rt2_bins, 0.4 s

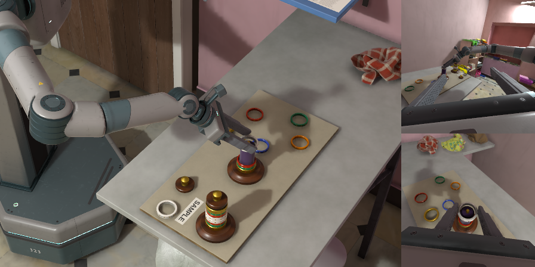R 800 -268 143, 65 32 -69, 44 -90 0, 57. L 498 147 318, 21 -98 -7, -92 -22 32, 128. Camera 988 -1554 1510, -17 67 -72, 97 26 1

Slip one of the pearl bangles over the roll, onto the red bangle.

0 128 128 95 128 128 128 151 128 128 128 128 128 128 0
